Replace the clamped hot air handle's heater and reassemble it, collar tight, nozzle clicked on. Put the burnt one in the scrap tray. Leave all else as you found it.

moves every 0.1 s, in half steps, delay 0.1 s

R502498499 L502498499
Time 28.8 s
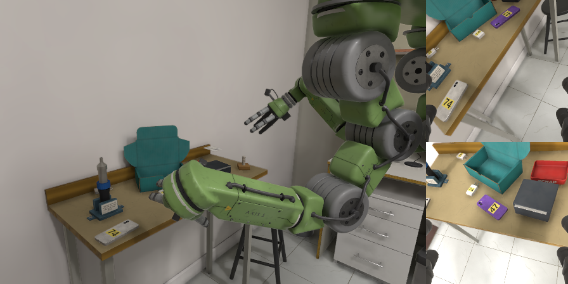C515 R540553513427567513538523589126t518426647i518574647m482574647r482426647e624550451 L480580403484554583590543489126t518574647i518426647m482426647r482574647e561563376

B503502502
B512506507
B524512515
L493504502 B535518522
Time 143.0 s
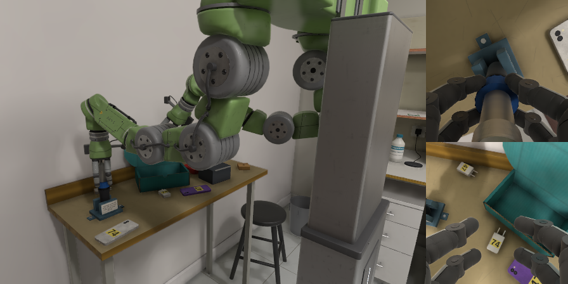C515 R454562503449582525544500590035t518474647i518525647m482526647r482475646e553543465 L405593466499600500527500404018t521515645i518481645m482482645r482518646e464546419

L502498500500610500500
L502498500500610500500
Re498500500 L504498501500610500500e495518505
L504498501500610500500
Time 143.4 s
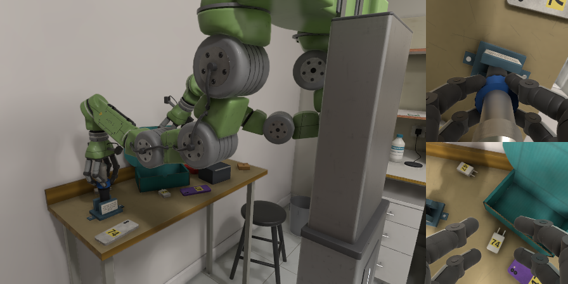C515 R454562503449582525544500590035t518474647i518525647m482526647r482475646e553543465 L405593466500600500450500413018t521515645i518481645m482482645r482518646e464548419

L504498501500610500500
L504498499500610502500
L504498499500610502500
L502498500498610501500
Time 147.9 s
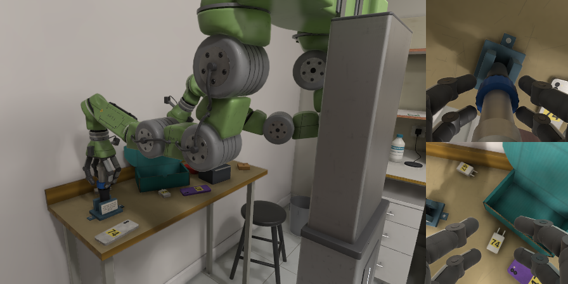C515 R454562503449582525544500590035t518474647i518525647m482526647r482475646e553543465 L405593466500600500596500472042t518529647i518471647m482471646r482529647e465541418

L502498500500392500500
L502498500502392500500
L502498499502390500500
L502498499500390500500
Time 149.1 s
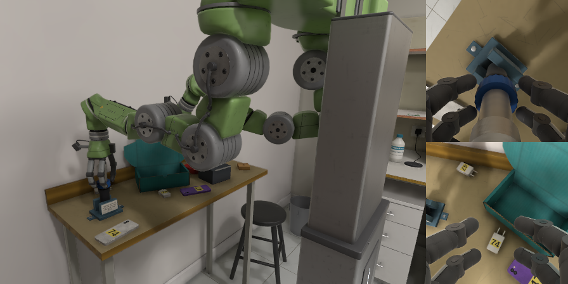C515 R454562503449582525544500590035t518474647i518525647m482526647r482475646e553543465 L405593466500600500503500600042t518529647i518471647m482471646r482529647e465532418

Lt500495500i500505500m500504500r500494500
L502498499500502500500
Lt500495500i500505500m500504500r500494500
L502498499502504500500t500495500i500505500m500504500r500494500
Lt500495500i500505500m500504500r500494500
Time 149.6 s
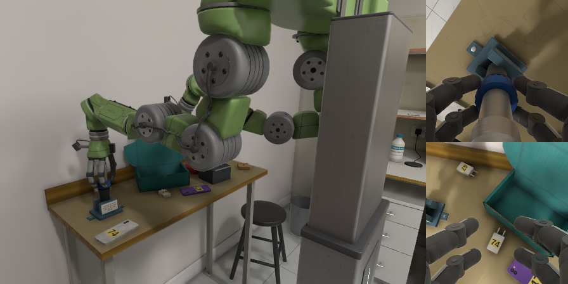C515 R454562503449582525544500590035t518474647i518525647m482526647r482475646e553543465 L405593466500600500505500600029t518522647i518477647m482476646r482522647e465532418

L502498499500506500500t500495500i500505500m500504501r500494500
L502498499500526502500t500501500i500500499m500504501r500499500
Re500500502 L502500499500552502500t500493497i500510496m500509497r500489496e500516502
L502500499500578500500t500479491i500530486m500528487r500470485
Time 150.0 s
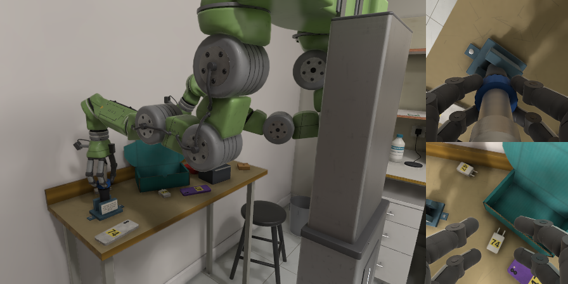C515 R454562503449582525544500590035t518474647i518525647m482526647r482475646e553543465 L405593466499600500518500598027t518521647i518478647m482478647r482520648e466532418

L502500499500598500500t500473487i500538480m500535481r500461478
L502498499500608500500t500473487i500538480m500535481r500461478
L502496499500610502500t499472485i500541476m500538478r500458474
Re498500500 L500496498500610502500t499470483i500545471m500542473r500455470e495522505
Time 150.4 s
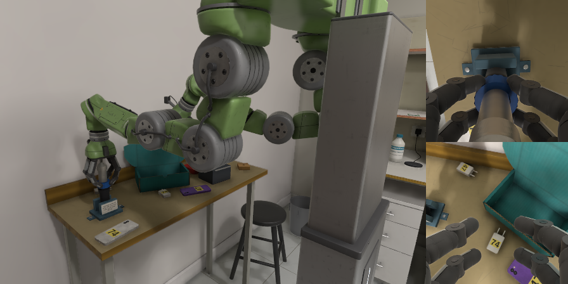C515 R454562503449582525544500590035t518474647i518525647m482526647r482475646e553543465 L405593466500600500578500563020t520516645i518481646m482481645r482517646e466536418

L500496500500610500500t498469481i500547469m500544471r500454467
L500496500500610500500t498469482
L502496500500610500500i500546470
L502496500500610500500
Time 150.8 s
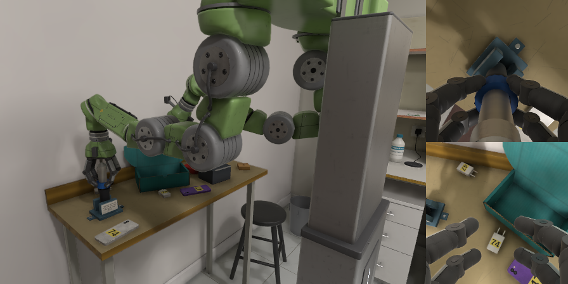C515 R454562503449582525544500590035t518474647i518525647m482526647r482475646e553543465 L405594466500600500599500488019t520516645i518481645m482482645r482517646e465540418

L502496500500610500500
Re498500501 L502496500500610500500e495522503
L502496500500610500500
L502496500500610500500
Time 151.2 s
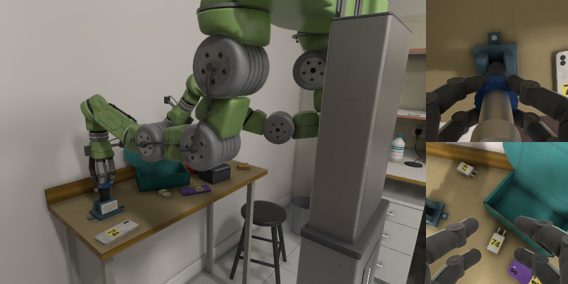C515 R454562503449582525544500590035t518474647i518525647m482526647r482475646e553543465 L405594466500600500560500420019t520516645i518481645m482482645r482517646e465544419

L502496500500610500500
L504498501500610500500
L504498501500610502500
L504498501500610502500
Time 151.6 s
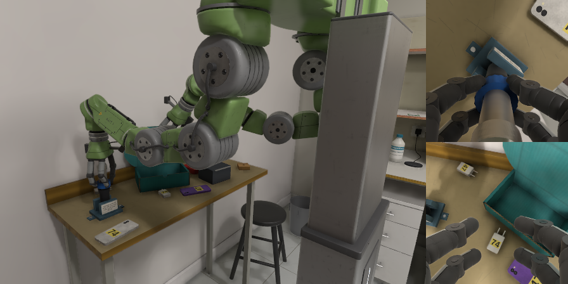C515 R454562503449582525544500590035t518474647i518525647m482526647r482475646e553543465 L404594466500600500485500401019t520516645i518481645m482482645r482517646e464547419

L504498501500610500500
L504498499498612500500
Re498500500 L504498499500610502500e495518505
L504498499500610502500
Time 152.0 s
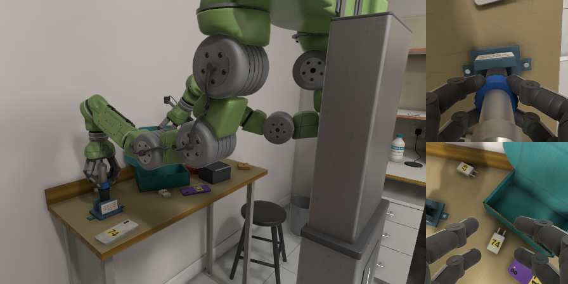C515 R454562503449582525544500590035t518474647i518525647m482526647r482475646e553543465 L404594466500600500418500443019t520516645i518481645m482482645r482517646e464549419

L504498499500610500500
L504498499500610500500i501546470m501544470r501454468
L504498499500610502500i501546470m501544470r501454468
L504498499500610502500i501546470m501544470r501454468
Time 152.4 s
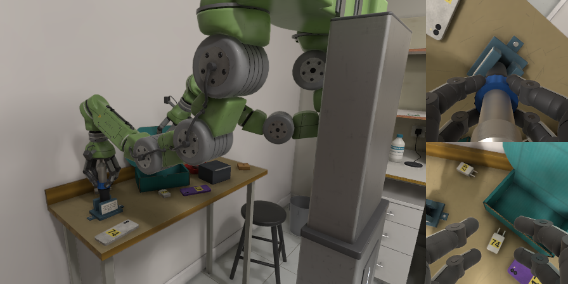C515 R454562503449582525544500590035t518474647i518525647m482526647r482475646e553543465 L404594466500600500404500529019t520516645i518481645m482482645r482517646e463553420

L504498499500608502500i501546470m501544470r501454468
L502498499500610502500i501546470m501544470r501454468
L502498499500608500500i501546470m501544470r501454468
L502498499500592500500i501546470m501544470r501454467
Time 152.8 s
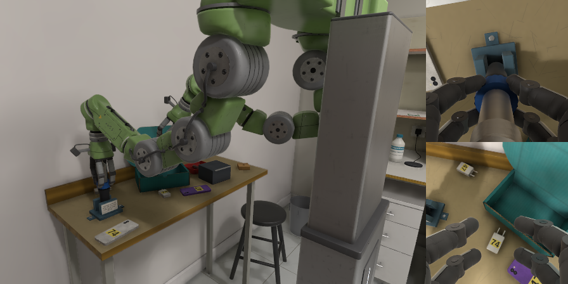C515 R454562503449582525544500590035t518474647i518525647m482526647r482475646e553543465 L405594466500600500445500584019t520516645i518481645m482482645r482517646e463554420

L502498499500572500500i501546470m501544470r501454468
L502498499500540502500t498472484i502543473m502541473r502456471
L502498499501514502500t498477489i502536481m502534481r502463479
L502498499502502500500t498479490i502535482m502533482r502465480
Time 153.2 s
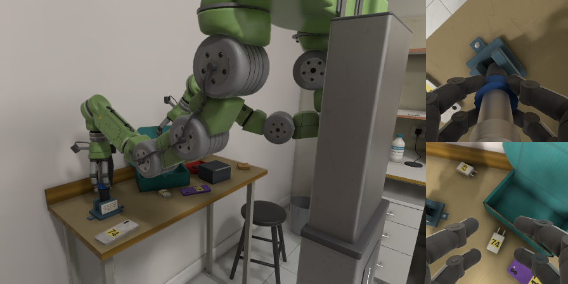C515 R454562503449582525544500590035t518474647i518525647m482526647r482475646e553543465 L405594466500600500485500599019t520516645i518481645m482482645r482517646e462555421

Li502535482m502533482r502465480
Lt498475487i502539478m502537479r502460476
Lt499479490i502533484m502531484r502467482
L502496499t499493497i501512496m501511496r501488496
L502496499500498500500t500501500i500499500m500499500r500501500
L502496499500496500500t500501500i500499500m500499500r500501500
L502494499t500501500i500499500m500499500r500501500
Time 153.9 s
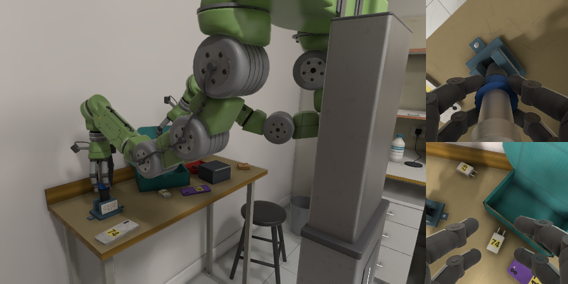C515 R454562503449582525544500590035t518474647i518525647m482526647r482475646e553543465 L405594466500600500485500599023t520518646i518480646m482480646r482519646e462555421

L502494499500498500500t500501500i500499500m500499500r500501500
L502494499500494500500t500505500i500495500m500495500r500506500
L502494499500474500500t499509500i500491500m500491500r500510499
L502496499500450500500i500492500m500491500r500509499e498500500
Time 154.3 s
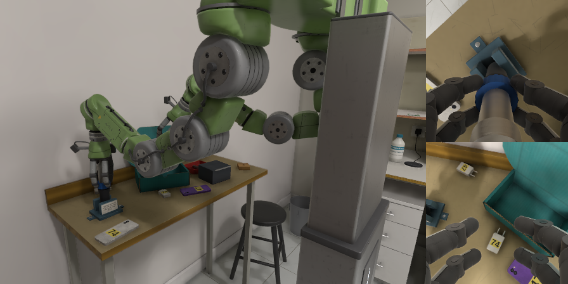C515 R454562503449582525544500590035t518474647i518525647m482526647r482475646e553543465 L405593466500600500480500598031t520523646i518476646m482476646r482523647e462555421

L502498499500424500500i500497500m500497500r500504500
L502498499500404500500
L502498499500394500500t500500501m500501501
L502500499500392500500
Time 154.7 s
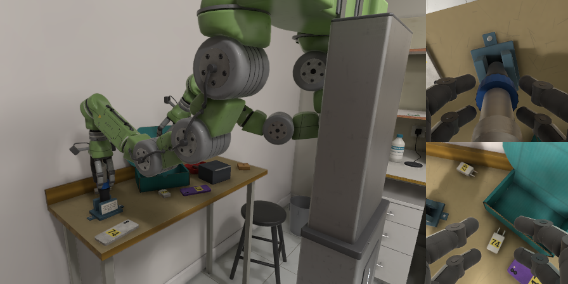C515 R454562503449582525544500590035t518474647i518525647m482526647r482475646e553543465 L405593466500600500429500570042t519529646i518471646m482471646r482529646e463554420

L502498500500394500500e500492498
L504498499500394500500
L502498499500392500500
L502498500500392500500
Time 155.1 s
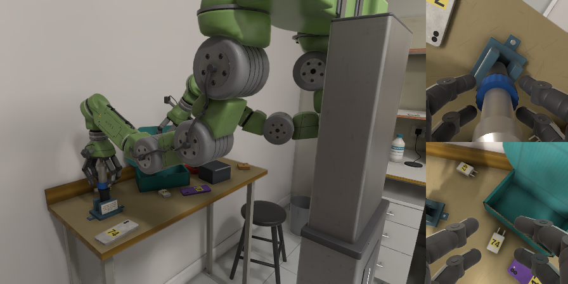C515 R454562503449582525544500590035t518474647i518525647m482526647r482475646e553544465 L405593466500600500400500510042t519529647i518471646m482471647r482529646e463552420

L502498499500394500500
L502498499500394500500e500490498
L502498499500392500500
L502496500502392500500
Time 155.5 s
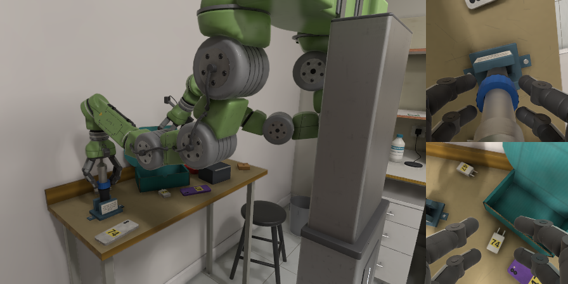C515 R454562503449582525544500590035t518474647i518525647m482526647r482475646e553543465 L405593466500600500429500429042t519529647i518471646m482471647r482529646e464549420

L502498500502394500500
L502500499500394500500
L502498499500394500500e500488498
L502498499500394500500
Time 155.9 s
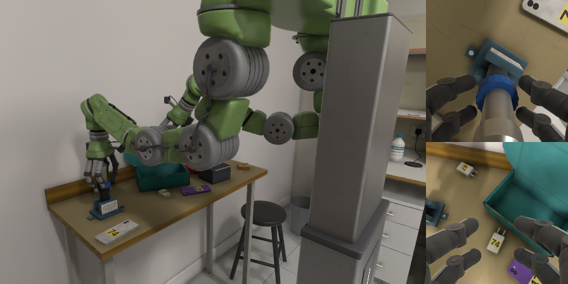C515 R454562503449582525544500590035t518474647i518525647m482526647r482475646e553544465 L405593466500600500490500400042t519529647i518471646m482471647r482529646e464546419

L502498499500392500500
L502498499500394500500
L502498499502394500500e500488500
L502498500502392500500
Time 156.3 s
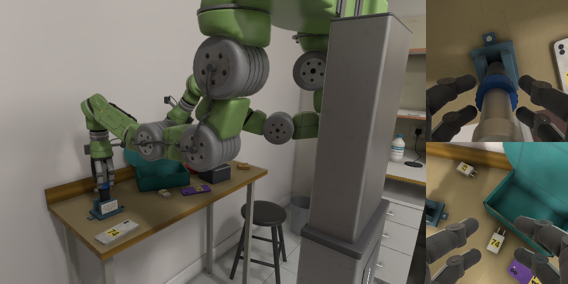C515 R454562503449582525544500590035t518474647i518525647m482526647r482475646e553543465 L405593466500600499563500422042t519529647i518471646m482471647r482529646e465543419

L502498499500392500500
L502498499500392500500
L502498499502394500500e500488500
L502498499502394500500
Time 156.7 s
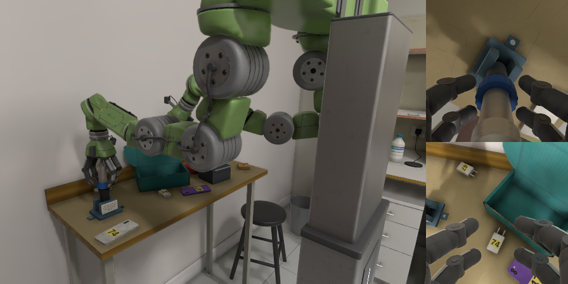C515 R454562503449582525544500590035t518474647i518525647m482526647r482475646e553543465 L405593466500600500599500489042t519529647i518471646m482471647r482529646e465539418

L502498500500394500500
L502498499500396500500
L502496500500410500500
L502498499500430500500
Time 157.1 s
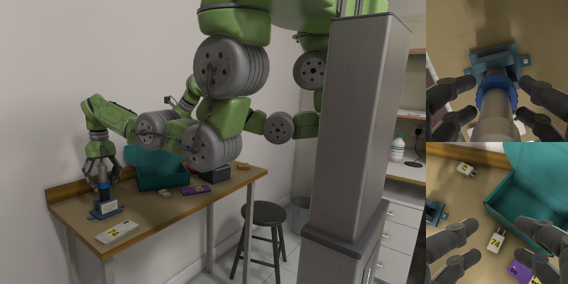C515 R454562503449582525544500590035t518474647i518525647m482526647r482475646e553543465 L405593466500600500579500562042t519529647i518471646m482471647r482529646e465536418

L502498499500460500500
hold
hold
hold
